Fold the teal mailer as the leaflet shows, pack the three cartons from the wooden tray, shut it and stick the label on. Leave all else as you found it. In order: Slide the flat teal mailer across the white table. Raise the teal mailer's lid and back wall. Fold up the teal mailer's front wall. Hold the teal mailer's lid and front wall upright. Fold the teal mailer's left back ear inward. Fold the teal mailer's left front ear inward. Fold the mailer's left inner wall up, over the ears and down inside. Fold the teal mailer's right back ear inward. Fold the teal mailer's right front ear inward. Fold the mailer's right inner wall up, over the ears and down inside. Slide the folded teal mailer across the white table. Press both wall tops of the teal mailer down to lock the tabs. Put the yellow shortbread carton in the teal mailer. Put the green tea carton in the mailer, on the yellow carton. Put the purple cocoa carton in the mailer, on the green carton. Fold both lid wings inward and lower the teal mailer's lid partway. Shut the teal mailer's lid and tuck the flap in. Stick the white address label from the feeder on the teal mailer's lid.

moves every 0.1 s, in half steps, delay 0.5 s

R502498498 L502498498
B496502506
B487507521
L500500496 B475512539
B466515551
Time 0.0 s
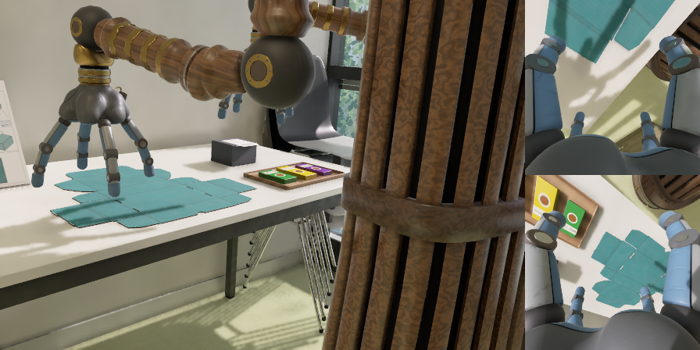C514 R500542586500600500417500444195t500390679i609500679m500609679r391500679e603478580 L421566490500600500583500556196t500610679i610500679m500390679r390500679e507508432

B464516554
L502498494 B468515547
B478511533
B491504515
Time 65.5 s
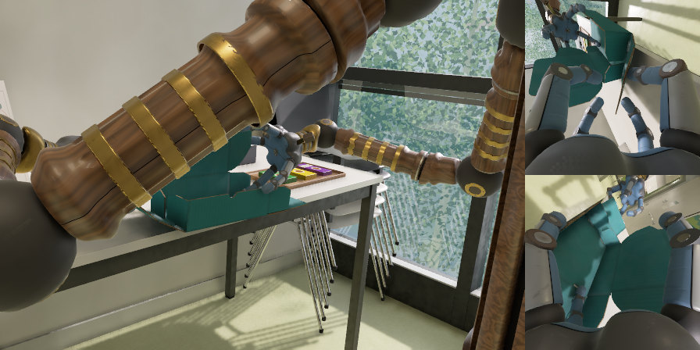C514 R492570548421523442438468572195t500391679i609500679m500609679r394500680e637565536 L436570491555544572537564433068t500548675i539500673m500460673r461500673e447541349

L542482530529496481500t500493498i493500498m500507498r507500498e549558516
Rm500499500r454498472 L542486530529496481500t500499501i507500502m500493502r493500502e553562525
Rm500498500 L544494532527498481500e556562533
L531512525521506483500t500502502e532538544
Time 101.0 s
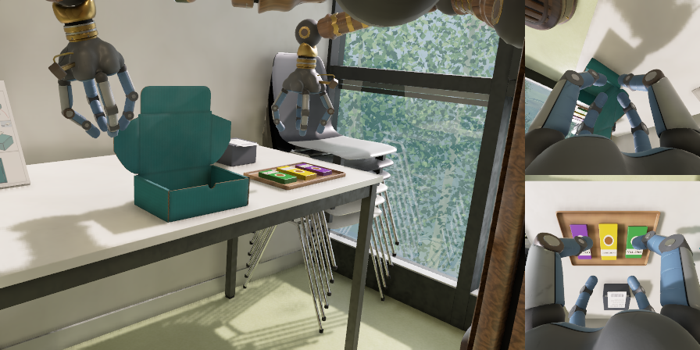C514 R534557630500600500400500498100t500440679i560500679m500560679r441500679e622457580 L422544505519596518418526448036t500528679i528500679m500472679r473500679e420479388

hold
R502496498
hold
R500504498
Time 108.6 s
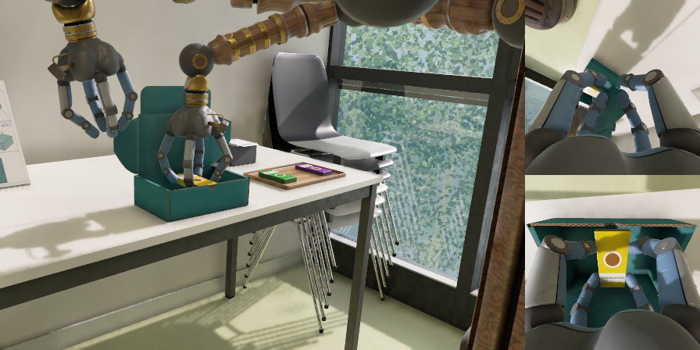C514 R463584545501600499400501504078t500451678i548501678m501548678r452499678e557471565 L422544505519596518419526448036t500528679i528500679m500472679r473500679e420479388

Rt500499500m500501500r499500500
Rt500498500i502499500m499502500r498501500
Rt500498500i502499500m499503500r498501500
Rt500494500i507498500m499506500r493501500
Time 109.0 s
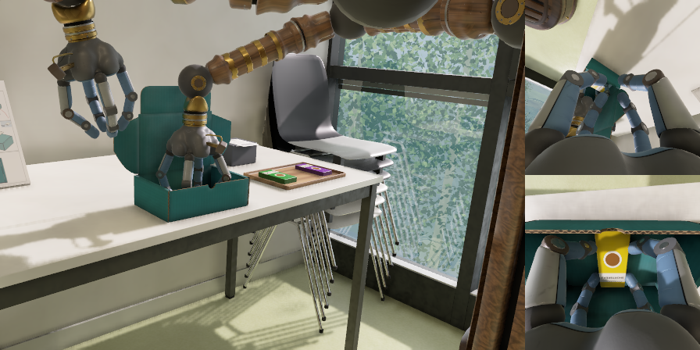C514 R463592545500600500400500504079t500450678i549502679m502549678r452499678e555477564 L422544505519596518419526448036t500528679i528500679m500472679r473500679e420479388

Rt500493500i508498500m498507500r492502500
Rt500496500i506499500r494501500
Ri502499500
R504494500
R504466500
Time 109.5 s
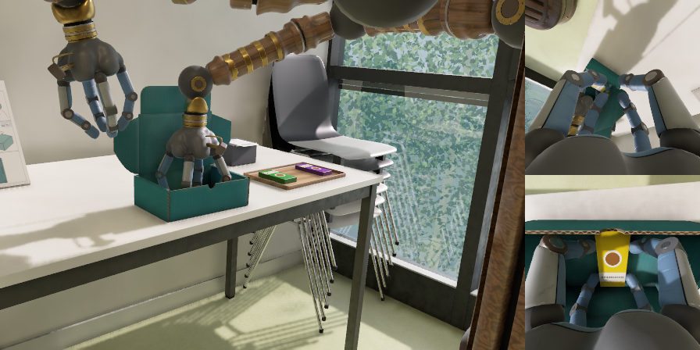C514 R462592545500600500400500504087t500446679i553501679m502553678r448499679e555477564 L422544505519596518419526448036t500528679i528500679m500472679r473500679e420479388

R506432500e508464504
R514410501e518446507
R528406505t500497500i503500500m500503500r497500500e531446513
R559428517t500495500i505500500m500505500r495500500e555454523
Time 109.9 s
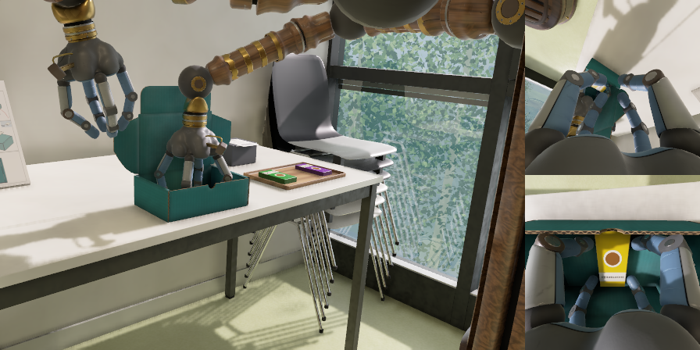C514 R463592545500600500400500504096t500442679i558500679m500558678r442500679e556476564 L422544505519596518419526448036t500528679i528500679m500472679r473500679e420479388

R586460532e574466530
R593482552e582482532
R589494566e579490528
R588498572e577496524
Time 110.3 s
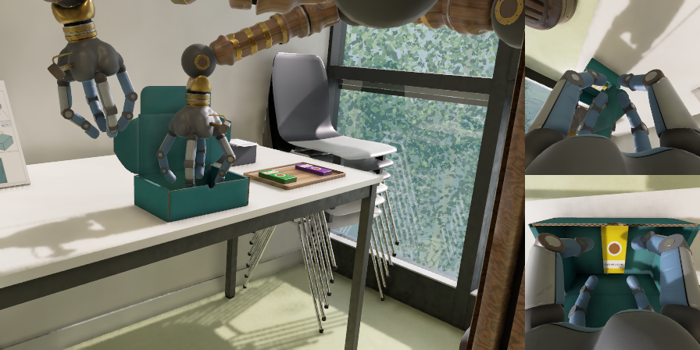C514 R465574545500600500400500504097t500442679i558500679m500558678r441500679e561465566 L422544505519596518419526448036t500528679i528500679m500472679r473500679e420479388

R588498570e581500522
R586498570e579500518
R584498572e571496513
R574502576
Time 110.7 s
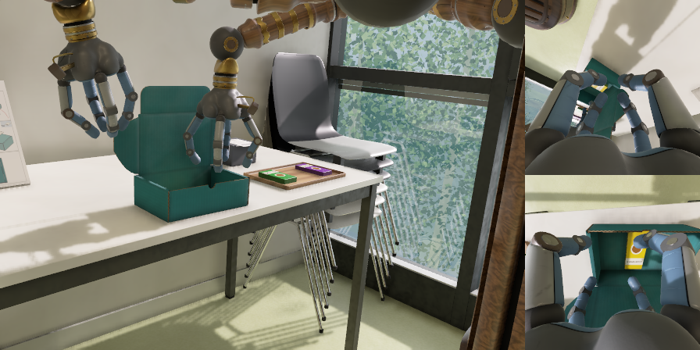C514 R484569556500600500400500504105t500438679i563500679m500562678r437500679e579458574 L422544505519596518419526448036t500528679i528500679m500472679r473500679e420479388

R562506585500498500500
R547510594502496500500e534520506
R535512600502496500500e514524505
R529510603500496498500e504534506
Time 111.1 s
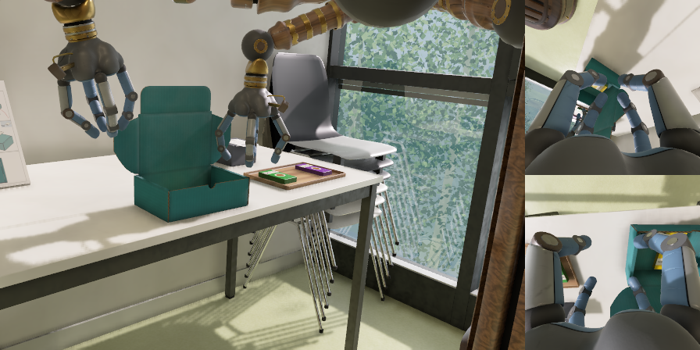C514 R502569573500600500400500504105t500437679i563500679m500562678r437500679e598455578 L422544505519596518419526448036t500528679i528500679m500472679r473500679e420479388

R529512603500496500500e500538506
R529514603502496500500e494536504
R527512595e492534502
R517506557502498500500e490522500
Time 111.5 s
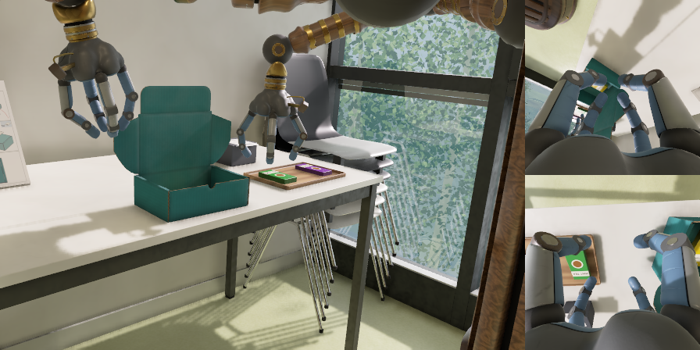C514 R512571594500600500400500502105t500437679i563500679m500562678r437500679e608459580 L422544505519596518419526448036t500528679i528500679m500472679r473500679e420479388

Re488510501
hold
hold
hold
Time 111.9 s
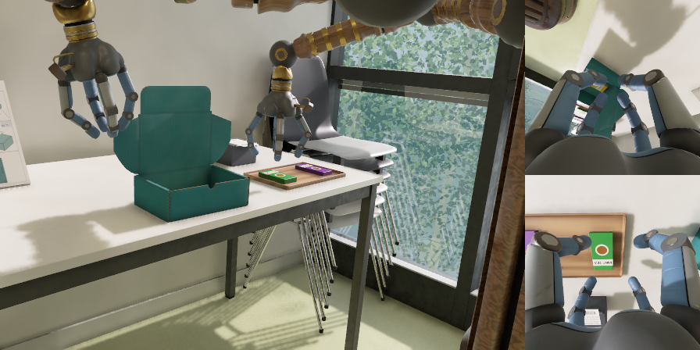C514 R517574617500600499400500499105t500437679i563500679m500562678r437500679e609466581 L422544505519596518419526448036t500528679i528500679m500472679r473500679e420479388

hold
hold
hold
R500496498
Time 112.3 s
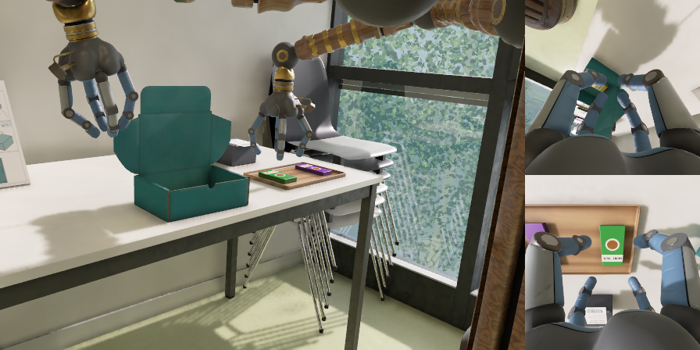C514 R518574619500600499400500498105t500437679i563500679m500562678r437500679e609467581 L422544505519596518418526448036t500528679i528500679m500472679r473500679e420479388

hold
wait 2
R502536498
R502572498
R500572498e478552501
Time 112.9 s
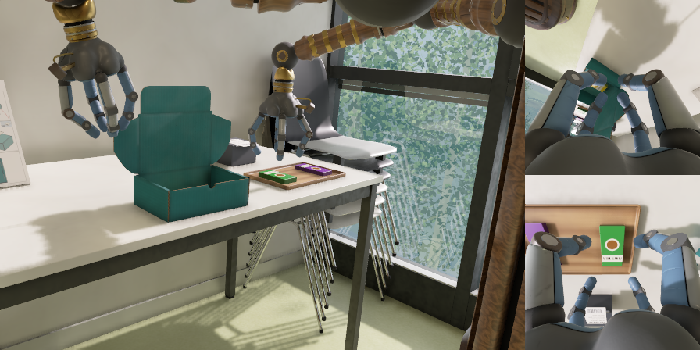C514 R518574619500600500400500498105t500437679i563500679m500562678r437500679e609466581 L422544505519596518419526448036t500528679i528500679m500472679r473500679e420479388

R500550500e482532499
R502532498
R502524496
R500512498
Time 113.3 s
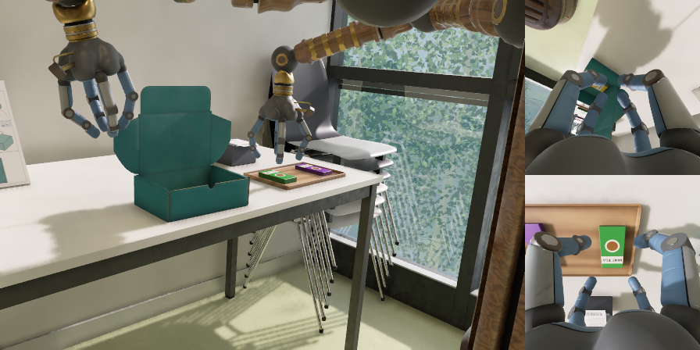C514 R518582619500600499400500498106t500437679i563500679m500563678r437500679e607472581 L422544505519596518419526448036t500528679i528500679m500472679r473500679e420479388

R500502498
hold
Rt500502500i497500500m500498500r502500500
Rt500505500i495500500m500496500r505500500
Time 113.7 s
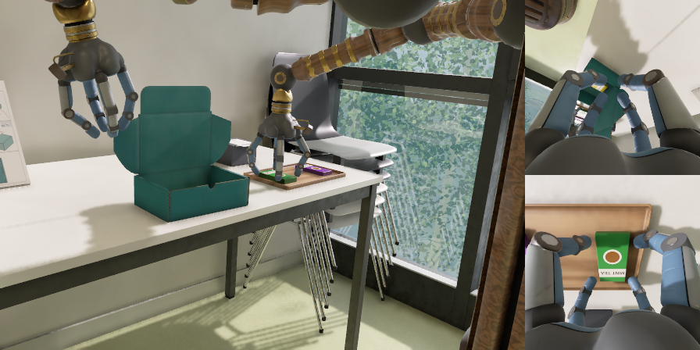C514 R518591619500600499400500498106t500437679i563500679m500563678r437500679e606477581 L422544505519596518418526448036t500528679i528500679m500472679r473500679e420479388

hold
Rt500505500i495500500m500496500r505500500
Rt500505500i495500500m500496500r505500500
Rt500505500i495500500m500496500r505500500
Rt500505500i495500500m500496500r505500500
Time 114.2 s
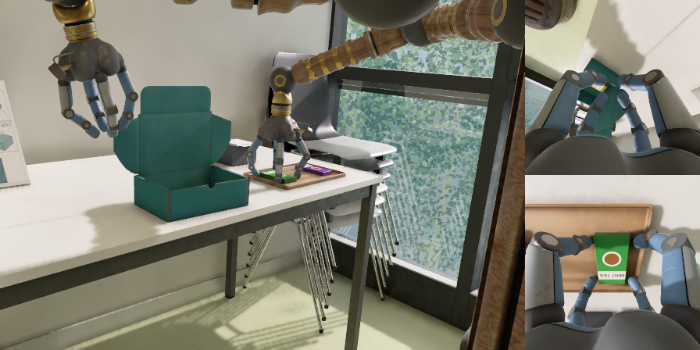C514 R517592619500600500400500498104t500438679i562500679m500562678r438500679e606478581 L422544505519596518419526448036t500528679i528500679m500472679r473500679e420479388

Rt500505500i495500500m500496500r505500500
Rt500499500i501500500m500496500r505500500
Rt500501500i499500500m500501500r500501500
Rt500504499i494499499m500496500r504501499
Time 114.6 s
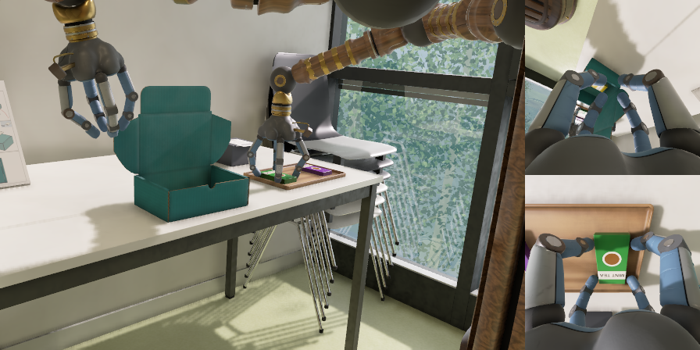C514 R518592619500600500400500498092t500445679i556500679m500557678r444500679e606478581 L422544505519596518419526448036t500528679i528500679m500472679r473500679e420479388

Rt500508498i489499497m500492498r509501497
Rt500509498i486499497m500487497r513500497
Rm499489497
Rm497491498r509502498
Rt500506498i489496497r507505498
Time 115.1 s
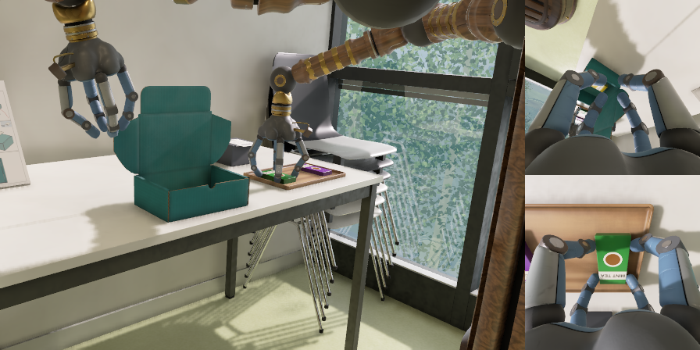C514 R518592619500600500400500498086t500448679i553501679m500554679r448500679e606478581 L422544505519596518419526448036t500528679i528500679m500472679r473500679e420479388

Ri489495497
R502494498i489494497m496493498
R502478498
R500458498m495492498r508506498
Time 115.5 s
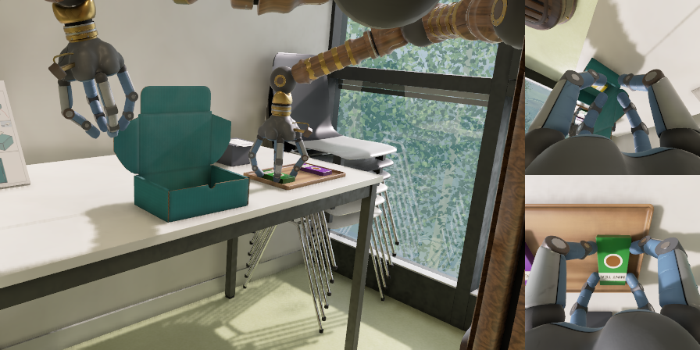C514 R517592619500600500400500498079t500452678i551503679m502550678r453497678e606478581 L422544505519596518419526448036t500528679i528500679m500472679r473500679e420479388

R497436488e498466500
R493424470500502500500i489493497r507507498e502452498
R483438439e498452496
R474464409500504500500
R469476397500504500500i489492497m494492498
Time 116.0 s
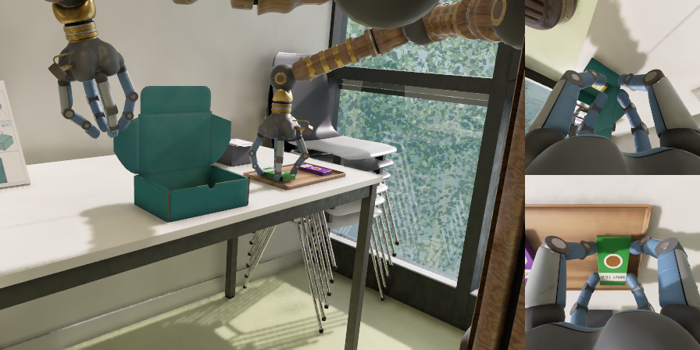C514 R517587619500600500400500498079t500452678i550503679m502550678r452497678e607475582 L422544505519596518419526448036t500528679i528500679m500472679r473500679e420479388

R469478395498504500500e478474495
R471476395498504500500i489491497r507508498
R469476397
R457480402498502500500e454490494
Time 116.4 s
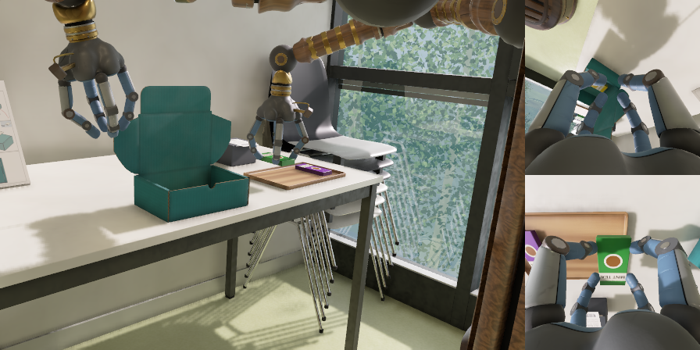C514 R514575607500600501400500500079t500452678i550503679m502550678r452498678e608464581 L422544505519596518419526448036t500528679i528500679m500472679r473500679e421479388

R446486411m493492498e435492491
R430494419e423506490
R422498426e413514486
R418498428e409518482
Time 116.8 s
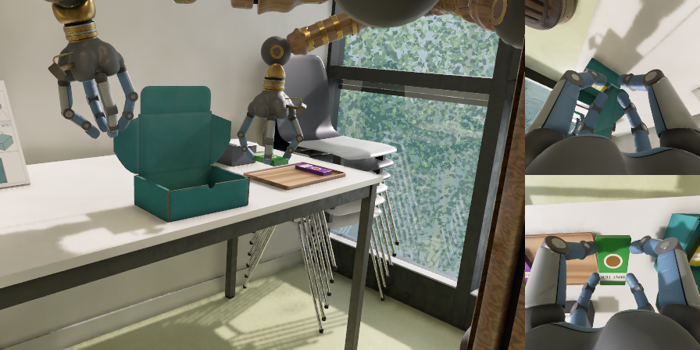C514 R508570584500600501400500503079t500452678i551502679m502550678r452498678e604457580 L422544505519596518419526448036t500528679i528500679m500472679r473500679e420479388

R418498430500500500500m492492498r508508498e409520478
R417500432e411520474
R415502436e406524469
R409510448e408530464
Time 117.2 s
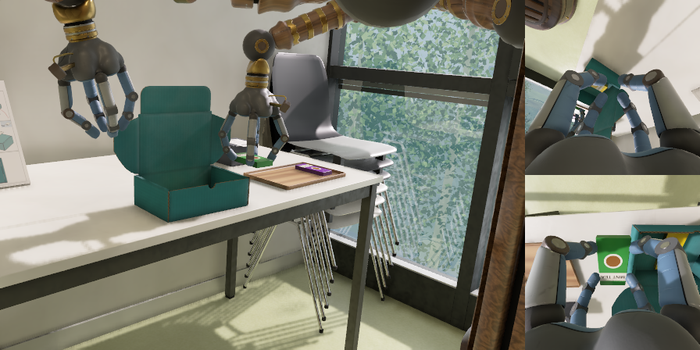C514 R494569565500600500400500504079t500452678i551502679m502550678r452498678e589456577 L422544505519596518419526448036t500528679i528500679m500472679r473500679e420479388

R414516460e414538464
R449512478
R486502495
R504498502
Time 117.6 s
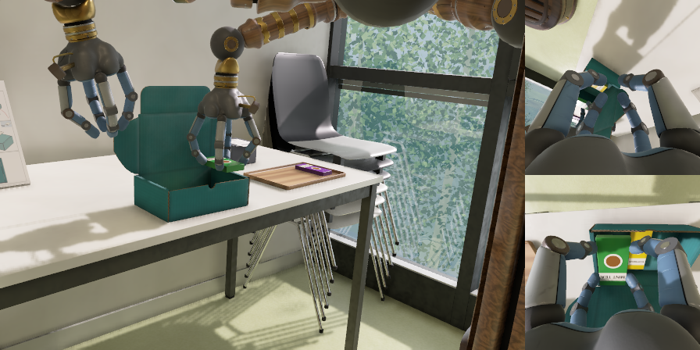C514 R475569550501600500400501504079t500452678i550502679m502550678r452498678e570459570 L422544505519596518419526448036t500528679i528500679m500472679r473500679e420479388

hold
hold
hold
hold
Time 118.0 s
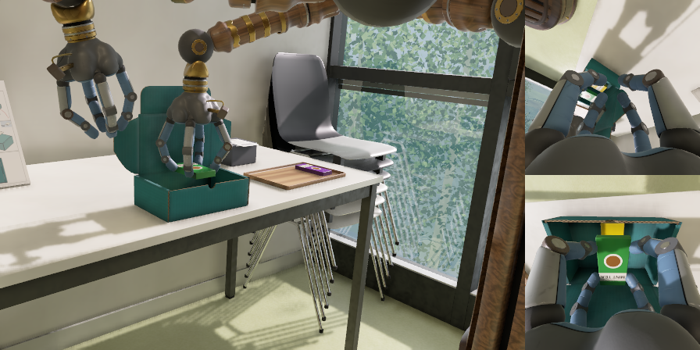C514 R463572544501600500400501504079t500452678i550502679m502550678r452498678e558464565 L421544505519596518419526448036t500528679i528500679m500472679r473500679e420479388

hold
hold
R502530502
R500560502
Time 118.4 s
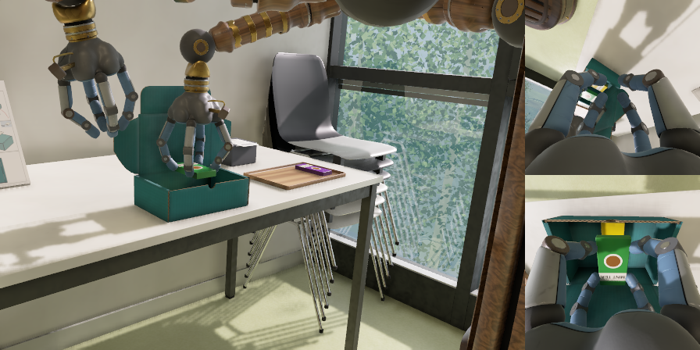C514 R463572544500600500400500504079t500452678i550502679m502550678r452498678e559464565 L422544505519596518419526448036t500528679i528500679m500472679r473500679e420479388

R500566502500502500500e482544493
R500554502
R500538500
R502524500t500504499i492496498m496494499r506504499
R504510500t500501500i497498500m498498500r502502500
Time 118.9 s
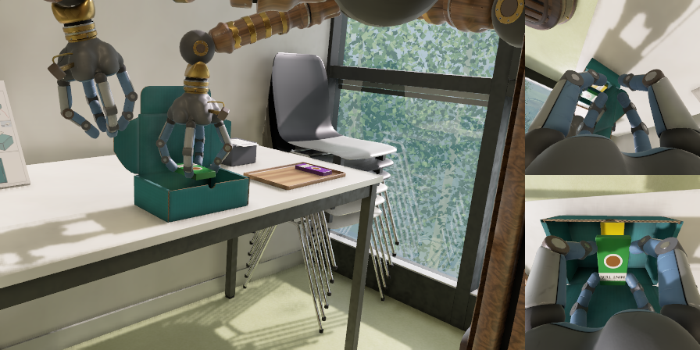C514 R463576544500600500400500504079t500452678i550502679m502550678r452498678e558469565 L422544505519596518419526448036t500528679i528500679m500472679r473500679e421479388

Rt500499500i501500500m500501500r499500500
Rt500499500i501499500r499501500
Rt500498500i502499500m499502500r498501500
Rt500498500i502499500m499502500r497501500
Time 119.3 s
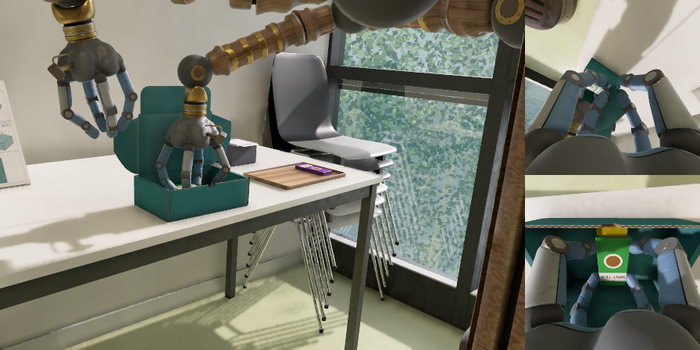C514 R462587545501600500400501505079t500452678i550502679m502550678r452498678e556474564 L422544505519596518419526448036t500528679i528500679m500472679r473500679e420479388

Rt500494500i506498500m499506500r493501500
R502498500t500490500i509497500m498510500r489502500
Rt500493500i506498500m498507500r492502500
Rm499503500
R502494500i500499500m499500501
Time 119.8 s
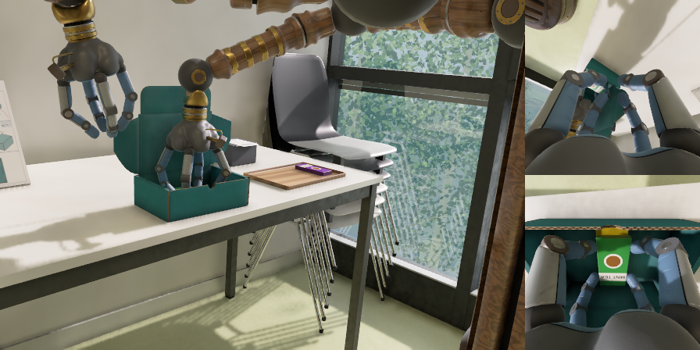C514 R462588545500600500400500505083t500449679i553503679m503552678r450497678e556474564 L422544505519596518419526448036t500528679i528500679m500472679r473500679e420479388

R504468500
R508440500e510466504
R524422503e522448509
R543422510t500502500i497500500m500497500r502500500e539450516
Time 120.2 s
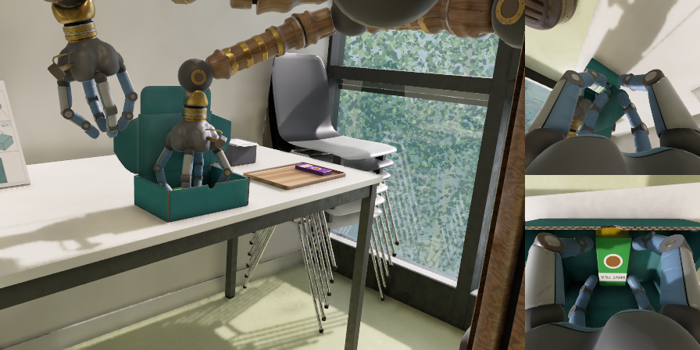C514 R462588545500600500400500505101t500440679i560501679m501560678r440499679e556474564 L422544505519596518419526448036t500528679i528500679m500472679r473500679e420479388

R565442523t500501500m500497499e559462525
R582468536t500505499i493500498m500492498r507500499e574476530
R587486552t500503500i497500500m500497500r504500500e580484530
R583496562i496500500m500497500e575492526
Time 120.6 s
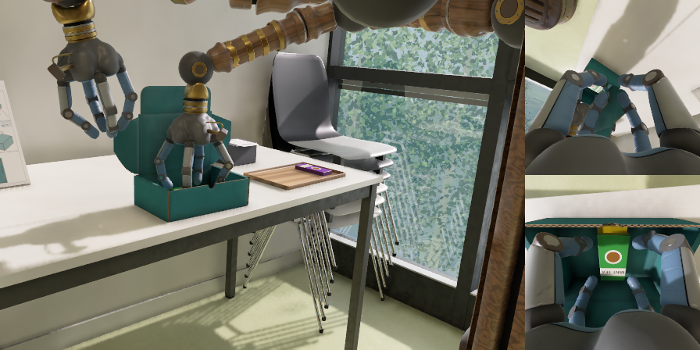C514 R463580545500600500400500505101t500440679i560500679m500560679r440500678e559466566 L422544505519596518419526448036t500528679i528500679m500472679r473500679e420479388

R581498566i501500501m500501501e573496522
R581498566e575500520
R581498566i501500500e573500516
R579498566e571498513
